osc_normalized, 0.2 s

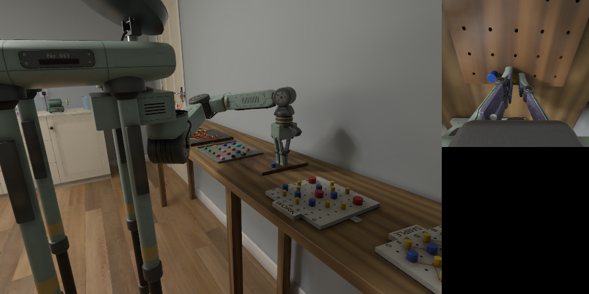R 663 -27 36, -1 0 -100, 100 -2 -1, 10. Base. Camera 6 -788 383, 44 86 -28, 88 -46 -4

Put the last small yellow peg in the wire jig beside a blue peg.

[0.000, 0.000, 0.000, 0.000, 0.000, 0.000, 1.00, 0.000, 0.000, 0.000]
